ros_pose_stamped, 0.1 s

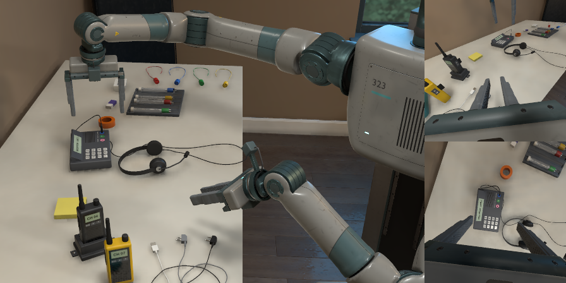R 403 -782 164, -7 -12 -99, -81 58 -1, 128. L 457 -308 119, 9 -85 -53, -99 -10 0, 30. Camera 1257 456 906, -64 -59 -50, -68 73 2
right_pose: {position: {x: 0.4030, y: -0.7818, z: 0.1644}, orientation: {x: 0.455, y: -0.888, z: 0.035, w: 0.059}}
right_gripper: {position: 0.1280}
left_pose: {position: {x: 0.4575, y: -0.3077, z: 0.1191}, orientation: {x: 0.649, y: -0.585, z: 0.361, w: 0.325}}
left_gripper: {position: 0.0300}

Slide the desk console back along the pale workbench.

right_pose: {position: {x: 0.3984, y: -0.7758, z: 0.1789}, orientation: {x: 0.454, y: -0.888, z: 0.031, w: 0.064}}
left_pose: {position: {x: 0.4574, y: -0.3079, z: 0.1191}, orientation: {x: 0.649, y: -0.585, z: 0.361, w: 0.325}}
